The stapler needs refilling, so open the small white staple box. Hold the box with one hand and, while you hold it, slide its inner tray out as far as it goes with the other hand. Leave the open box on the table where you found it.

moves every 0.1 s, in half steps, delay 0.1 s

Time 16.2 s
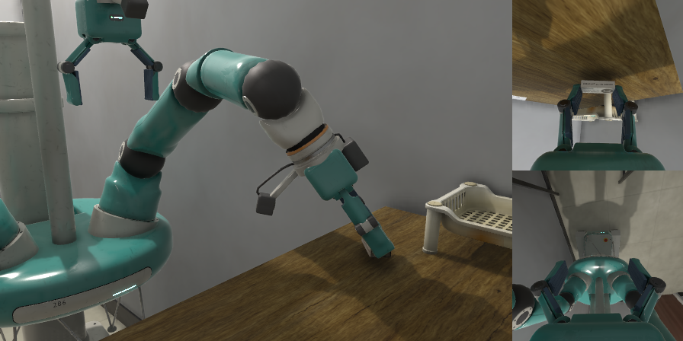C515 R453515400500600500422500437096e389484418 L540557383559581500499500600052e475512448

L492514502
L497508501500498500517
hold
hold
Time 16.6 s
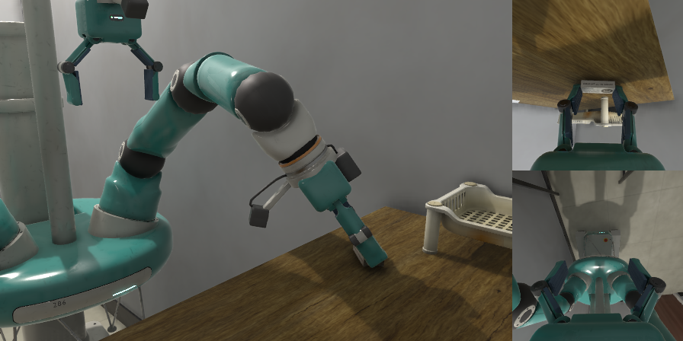C515 R453515400500600500422500437096e389483418 L539560383559581502496500600055e475513448

hold
hold
hold
hold
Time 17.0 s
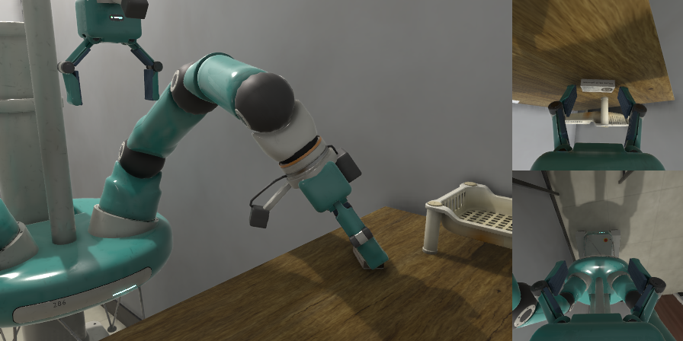C515 R453515400500600500422500437096e389483418 L539560383559581502496500600069e475513448

hold
R508504498499500495460 L489482503499498502500
R521512496499498490460 L482468503495494504500
R539522493497498482460 L484470504489486510500
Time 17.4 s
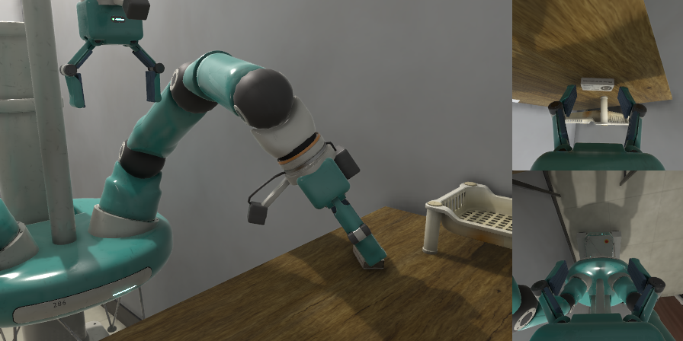C515 R455516400504600500423503437088e388483418 L537557383558582502494501600069e474511448

R554530490496498475460 L491484504484478516500
R561534487497498470460 L495490504480474518500
R561532487496498467465 L495490504480474518483
R559528491495498465500 L497488505483474518500
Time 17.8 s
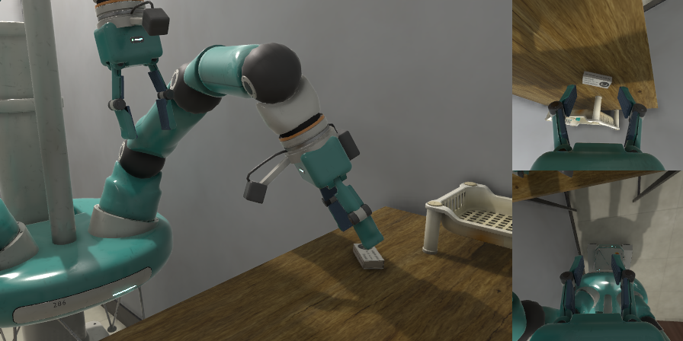C515 R468524397524597498426516435032e386483416 L535554384547588500476513596069e475513448

R555526493497498466500 L497490505483474518500
R552524494497498466500 L497490505480474518500
R550520495497500466500 L499490506480474518500
R544516496497500466500 L500488507480474518500
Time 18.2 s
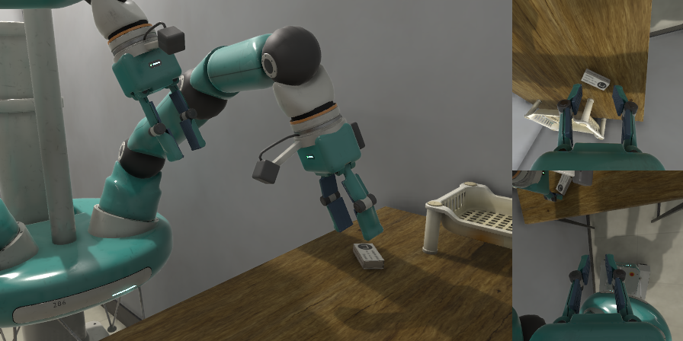C515 R479530396546589496432532434027e383482415 L535553385535593495456522587052e478515448

R538512495497502466500 L499490506482474519500
R533510496497502466500 L500490507482474519500
R530506497497502466500 L500492507481474517500
R524502495497504466500 L502492508481474517500
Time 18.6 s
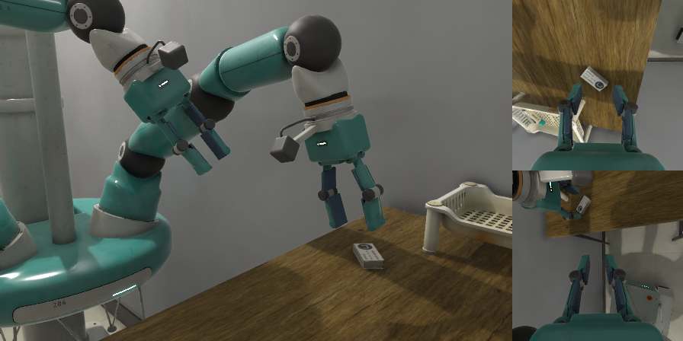C515 R487533394567574494441547434027e379481414 L535551386524596487437526573052e481515450

R518500497497504466500 L502490508480474518500
R514498497496504467500 L503492507480474518500
R509496493498506468500 L505494508482474519500
R501492494498506468500 L504494509482474519500
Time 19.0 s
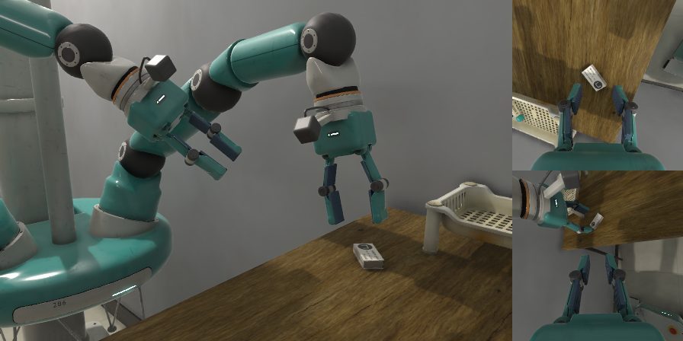C515 R490533393582556490452559435027e375480413 L536550388515596477420525555052e484512456

R496490495496508467500 L505494508480474518500
R490488497496508467500 L505494508480474518500
R484486495496508467500 L505496508481474517500
R479484492496510467500 L505498508481474517500
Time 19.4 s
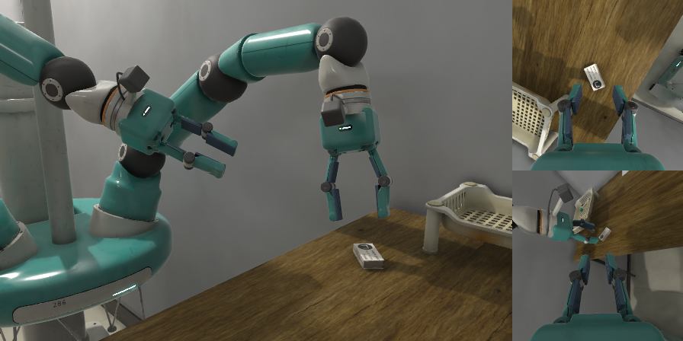C515 R489531392592535484463568436027e371480413 L537550389508593465408520534052e486508463

R472482493495510469500 L505498508480474518500
R466480494495510469500 L507498509480474518500
R463478492497512470500 L508498507480474518500
R462480494496512475500 L506498506480474518500
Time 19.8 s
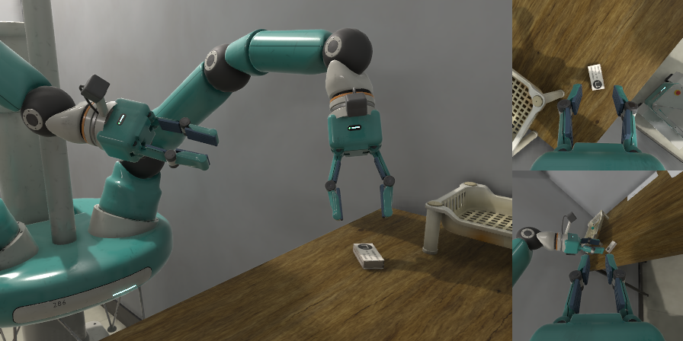C515 R482528390596513475474573437027e367479413 L538550390503588453401511513052e488503471

R465482496494510478500 L506500506483474518500
R474486496496506484500 L502502504485480514500
R483490497499504490500 L501502503489486510500
R493494500 L501500503494492506500
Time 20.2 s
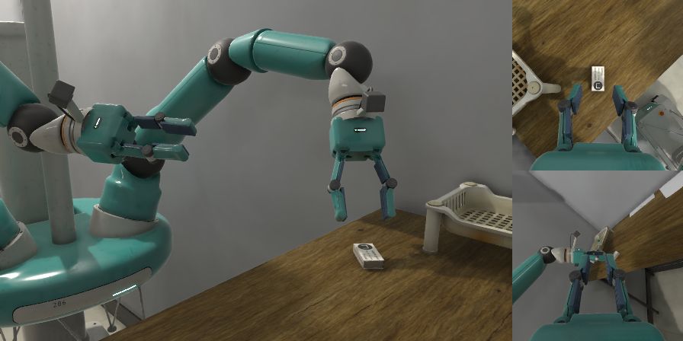C515 R476525389595500470480574436026e365479413 L539551391502582443400501497052e488501477

hold
hold
hold
hold
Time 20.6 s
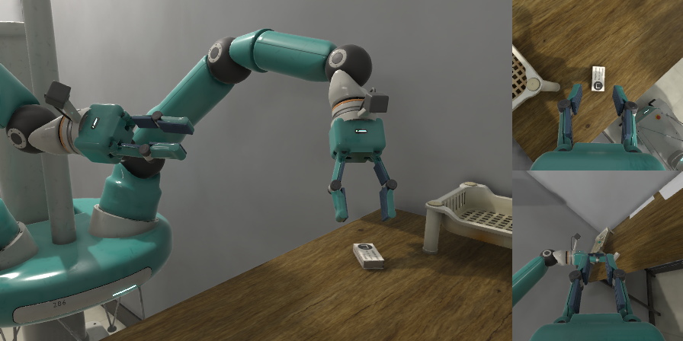C515 R476525389595500470480575437027e365479413 L539551391502582443400500496052e488501477

hold
R499496502
hold
hold
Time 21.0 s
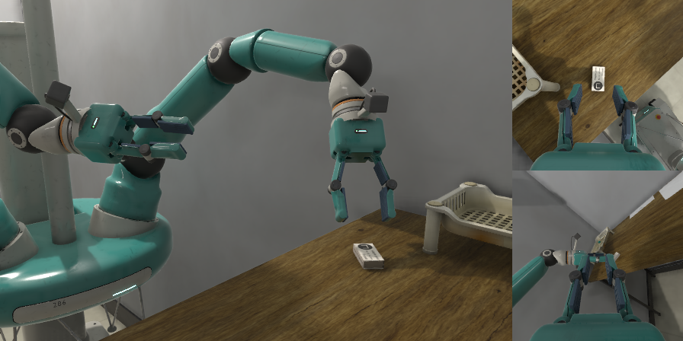C515 R476525389595500470480575437027e365479413 L539551391502582443400500496052e488501477

hold
L497512489
L497528477500500500492
L499534474
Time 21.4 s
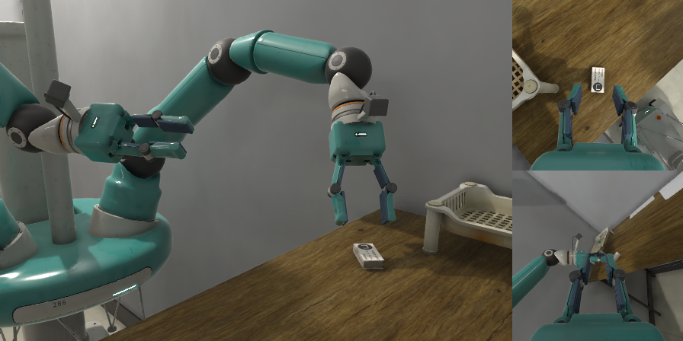C515 R475525389595500470480575437027e365479413 L539555389502582443400500496052e489502475

L500530477501502498486
L499520486
L499512490498500499500
hold
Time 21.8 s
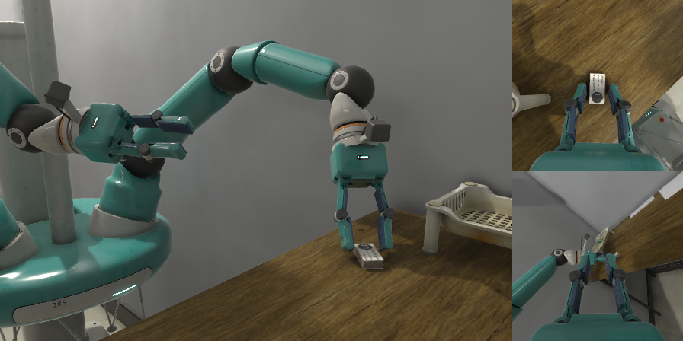C515 R476525389595500470480575437027e365479413 L539560385502582443400500496038e490505472

L500500500
hold
L500498500500500500485
hold
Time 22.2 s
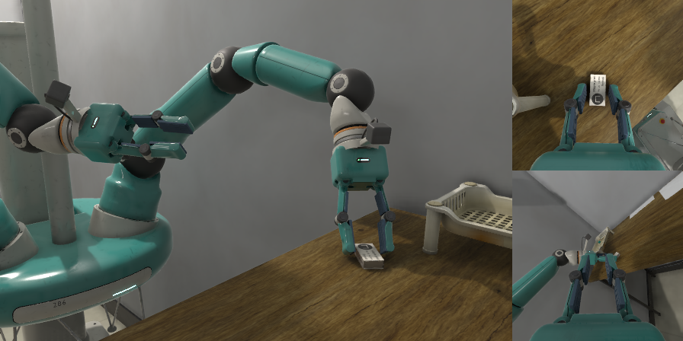C515 R476525389595500470480575437027e365479413 L539560385502582443400500496038e490505472

hold
hold
hold
hold
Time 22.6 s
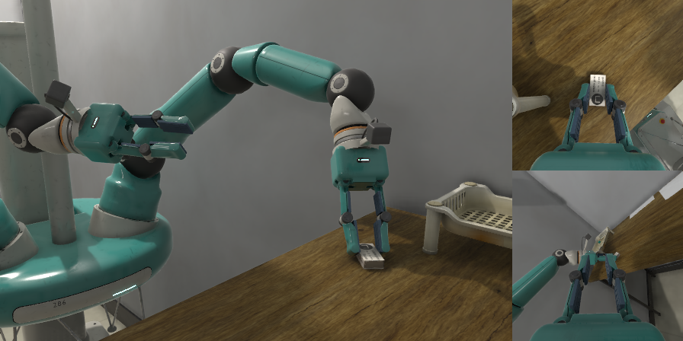C515 R476525389595500470480575437027e365479413 L539560385502582443400500496026e490505472

hold
L499496502500500500496
hold
hold
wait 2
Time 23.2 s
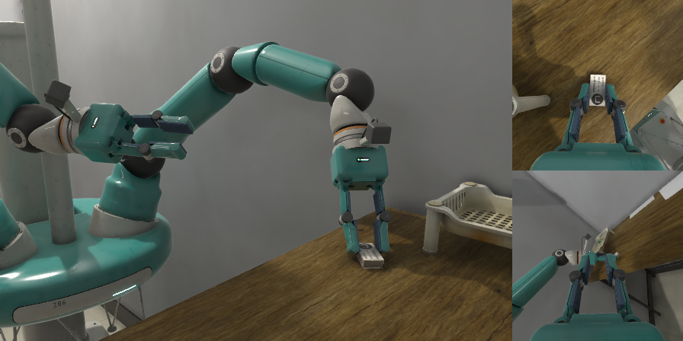C515 R476525389595500470480575437027e365479413 L539560385502582443400500496026e490505472

hold
R500498500498500499500 L498486499
R501500498 L497470498
R508502495 L491442495
R521506492 L486418489
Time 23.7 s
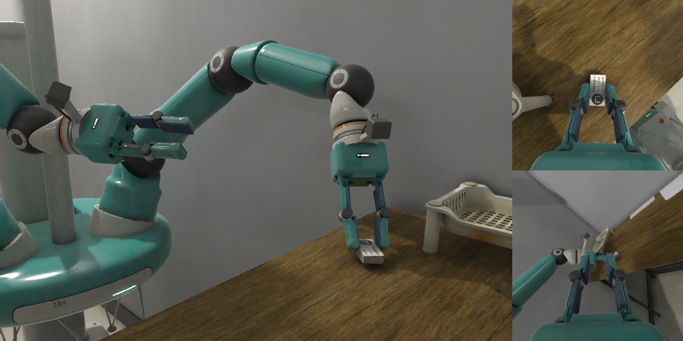C515 R476525389595500470480574436027e366479412 L539556385502582443400500496026e489504471

R542514483 L475410480
R560520473 L460414469
R571522467 L450424459
R574522469 L440434453
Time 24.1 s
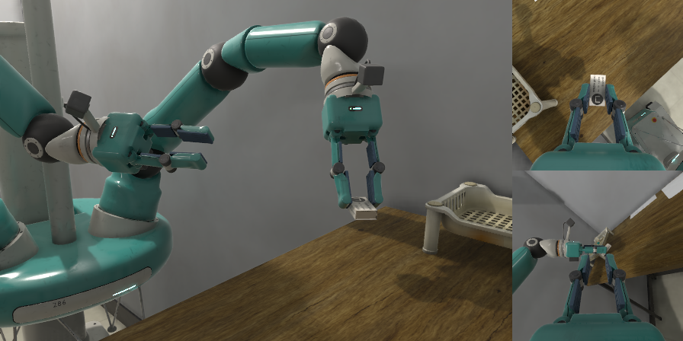C515 R486529384595500470480574436027e378483408 L532538379503582443400500496026e484504465

R576520470 L436448448
R576516470 L436458448
R575512472 L450470459
R568508475 L466482475
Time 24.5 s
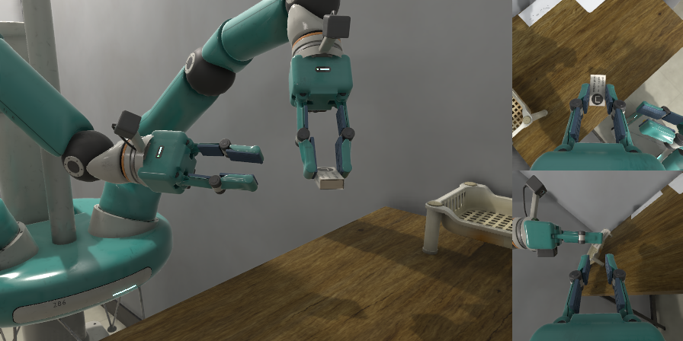C515 R505534377595500470480574436027e392491404 L518527368503582443400501496026e478507455

R552502482 L484492488
R534498490 L493494496
R518496497
R510496499
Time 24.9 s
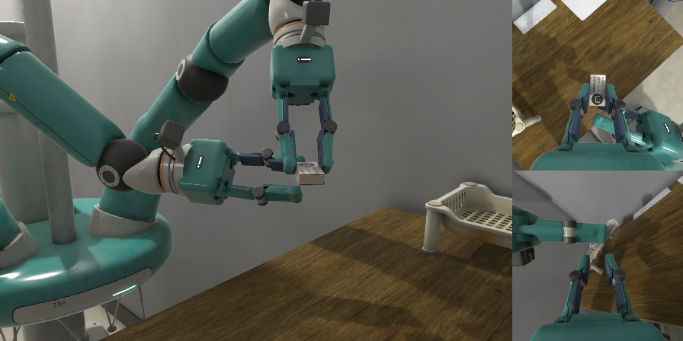C515 R513535374595500470480574436027e399496404 L516527366502582443400500496026e477508453

hold
hold
hold
hold
hold
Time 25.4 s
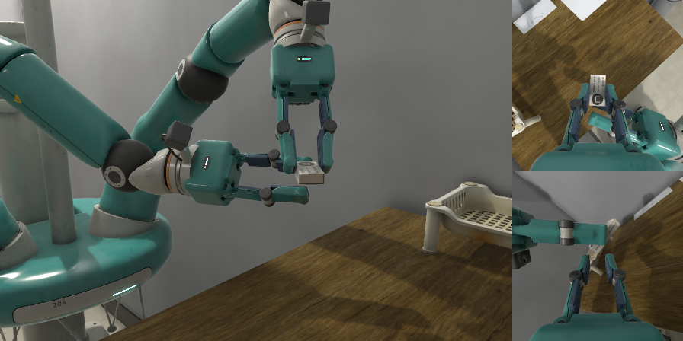C515 R514535374595500470480574436027e399496404 L516527366502582443400500496026e477508453

R497496501
hold
R499496502
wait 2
R498498492
R498498485501502498500
R498498485
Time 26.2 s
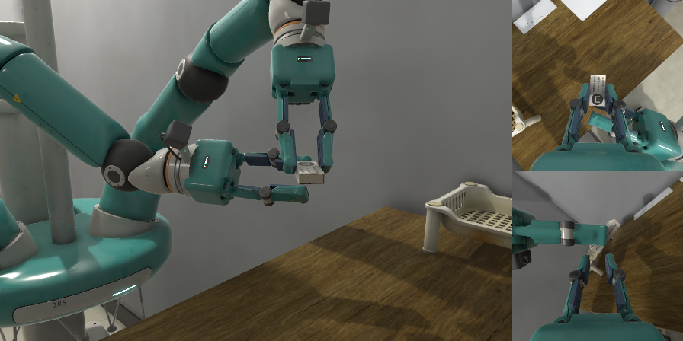C515 R514535373595500470480574436027e399497403 L516526366502582443400500496026e477508453

R498496487
R499494490
R499494495
hold
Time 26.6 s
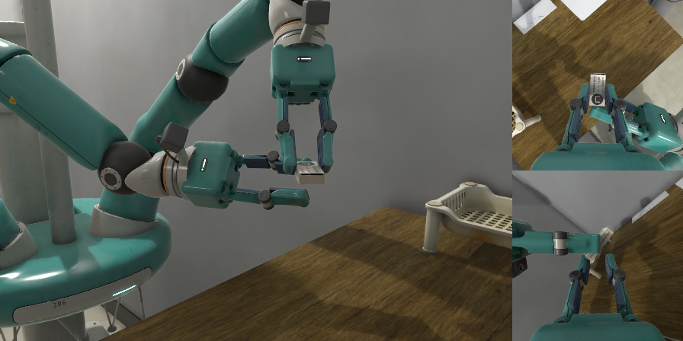C515 R514535370595499469480575437027e399497402 L516526366502582443400500496026e477508453

hold
R492494509503500499500
R484494519507498500500
R470490515517492499500
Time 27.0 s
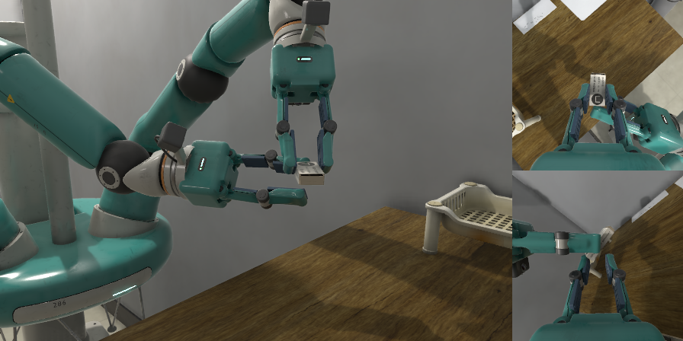C515 R512534372595500470480576438027e397496403 L516527366502582443400500496026e477508453

R459488503526486495500
R456488488532484493500
R462488478534484494500
R477488465535484495500
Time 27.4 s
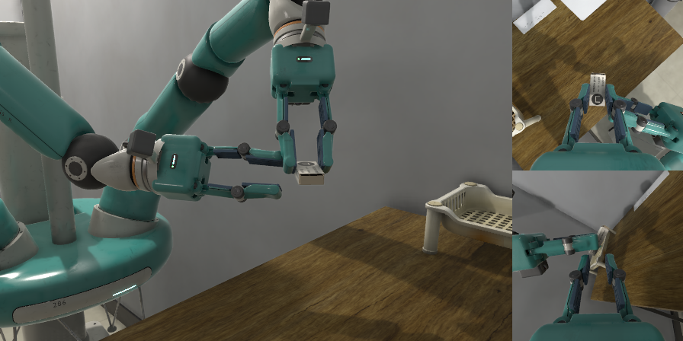C515 R504532370598502480489588455027e389493400 L516527366502582443400500496026e477508453

R489488456534484494500
R496490451533484496500
R501492452533484496500
R509492454534484494500
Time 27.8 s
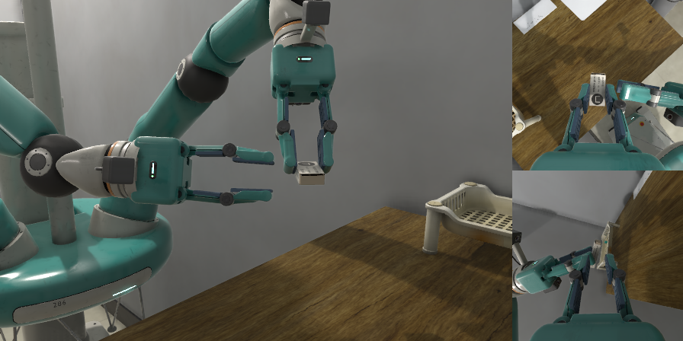C515 R503530360600502492496597477027e387497393 L516526366502582443400500496026e477508453

R517494459534486494500
R534496474530488497500
R547496488523490497500
R542496499514494497500
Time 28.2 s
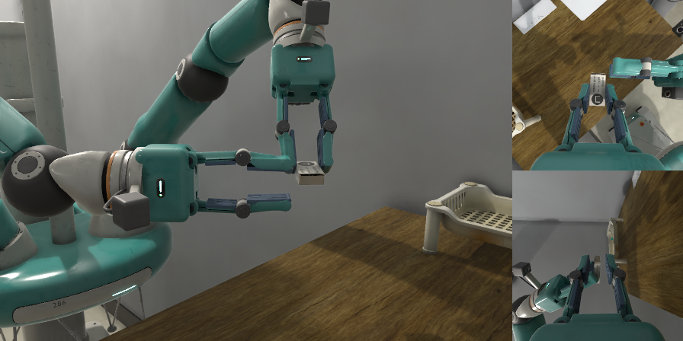C515 R510530353600500502500600498026e394505388 L516526366502582443400500496026e477508453

R527496505
R511494504
R503496502500500500500
hold
